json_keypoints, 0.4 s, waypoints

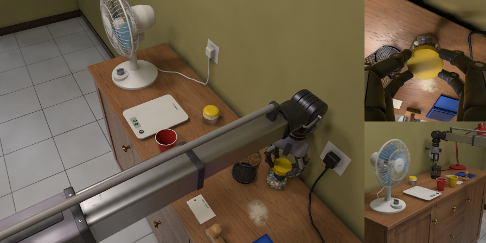R 67 -908 98, 1 0 -100, -92 -40 -1, 38, tips 19 -27 145, 18 27 146, -18 27 146, -18 -27 146. Camera -251 -362 868, 59 -35 -73, -50 -87 0
{"arm": {"points": [66.2, -908.2, 217.6, 93.7, -896.7, 97.7, 40.2, -919.7, 97.4], "thumb": [19.1, -27.0, 145.3], "index": [18.4, 27.2, 145.6], "middle": [-18.4, 27.1, 145.6], "ring": [-18.4, -27.1, 145.7]}}

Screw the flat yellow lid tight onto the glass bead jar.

{"arm": {"points": [65.9, -909.0, 217.6, 86.4, -900.7, 97.7, 46.7, -917.7, 97.5], "thumb": [18.1, 1.0, 134.3], "index": [18.4, -12.8, 126.6], "middle": [-18.4, -13.9, 126.6], "ring": [-18.4, 13.9, 126.7]}}
